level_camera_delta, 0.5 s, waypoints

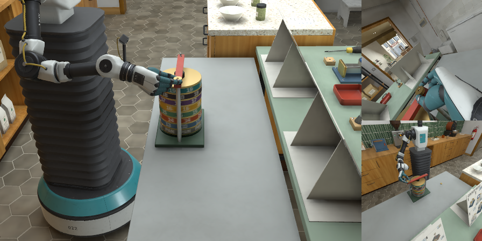R -30 614 1216, 89 28 36, 37 0 -93, 9, tips 13 32 123, 16 67 126, 6 44 63, -10 41 57, -22 41 52. Base. Camera 878, -1 54 84, 100 2 0

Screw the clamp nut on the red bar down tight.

R499500500500533499491t508536482i507460479m500501500r500502498l500501499 B500500500
